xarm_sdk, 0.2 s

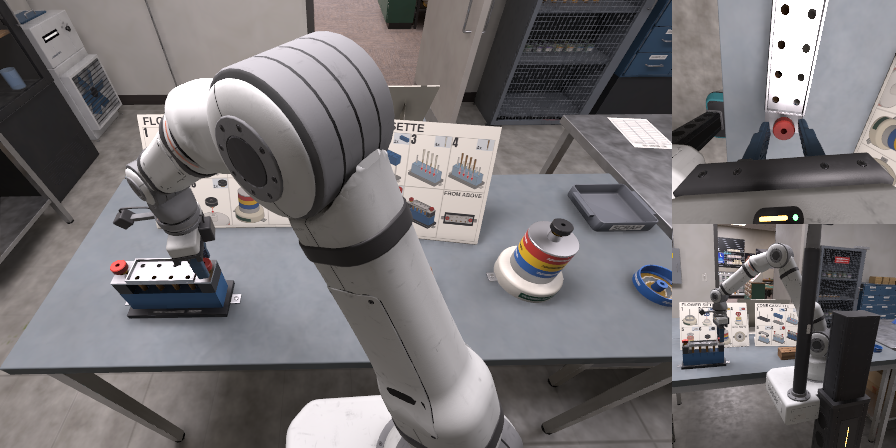R 410 389 143, 0 0 -100, 99 17 0, 39. Base. Camera 3 145 684, 68 -4 -73, -6 -100 0
arm.set_servo_cartesian([410.3, 389.0, 143.5, 179.8, 0.0, 99.9])
arm.set_gripper_position(300)
base.move(0.0, 0.0, 0.0)

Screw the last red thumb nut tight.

arm.set_servo_cartesian([410.4, 389.0, 143.3, 179.8, 0.0, 126.4])
